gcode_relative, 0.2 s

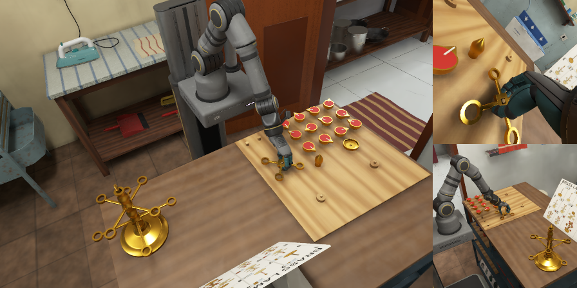R 480 65 29, 0 0 -100, 99 -12 0, 28, tips 13 18 104, 18 57 105, 3 60 105. Base. Camera 1013 -363 830, -66 24 -71, 44 89 -12

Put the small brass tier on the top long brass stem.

G91 G1 X0.0 Y0.4 Z7.4 A0.0 B0.0 C0.0 S12.7
